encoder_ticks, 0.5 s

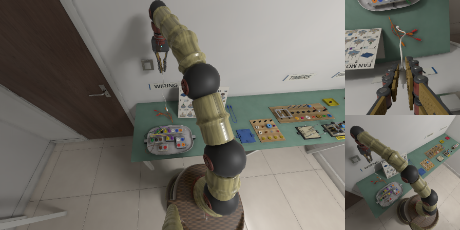R joints -19 27 21 39 0 92 22, 710 236 483, 1 0 -100, 5 100 1, 11. Torso joints 274. Base. Camera 51 193 933, 55 -2 -83, -3 -100 0
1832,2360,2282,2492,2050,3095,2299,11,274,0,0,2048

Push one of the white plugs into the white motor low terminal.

1832,2360,2282,2492,2050,3095,2299,10,274,0,0,2048
